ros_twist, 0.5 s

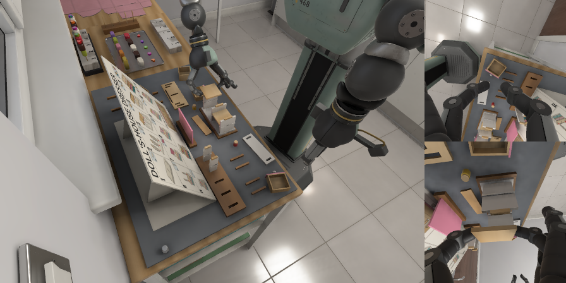R 434 -123 915, 11 54 -83, -97 23 2, 52, tips 0 -36 135, 23 79 145, 0 33 134, -23 84 143. L 445 276 1011, 0 0 -100, 100 2 0, 16, tips 0 17 145, 23 -103 129, 0 -16 147, -23 -103 129. Base. Camera 834 342 1471, -40 -43 -81, -78 63 5

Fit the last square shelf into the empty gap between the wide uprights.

right_twist: {linear: {x: -0.016, y: 0.026, z: -0.028}, angular: {x: 0.02, y: -0.04, z: 0.06}}
right_gripper: {position: 0.037}
right_thumb: {thumb_x: 0.000, thumb_y: 0.000, thumb_z: 0.000}
right_index: {index_x: 0.000, index_y: 0.000, index_z: 0.000}
right_middle: {middle_x: 0.000, middle_y: 0.000, middle_z: 0.000}
right_ring: {ring_x: 0.000, ring_y: 0.000, ring_z: 0.000}
left_twist: {linear: {x: 0.000, y: 0.000, z: 0.000}, angular: {x: 0.00, y: 0.00, z: 0.00}}
left_gripper: {position: 0.016}
left_thumb: {thumb_x: 0.000, thumb_y: 0.000, thumb_z: 0.000}
left_index: {index_x: 0.000, index_y: 0.000, index_z: 0.000}
left_middle: {middle_x: 0.000, middle_y: 0.000, middle_z: 0.000}
left_ring: {ring_x: 0.000, ring_y: 0.000, ring_z: 0.000}
cmd_vel: {linear: {x: 0.000, y: 0.000}, angular: {z: 0.000}}
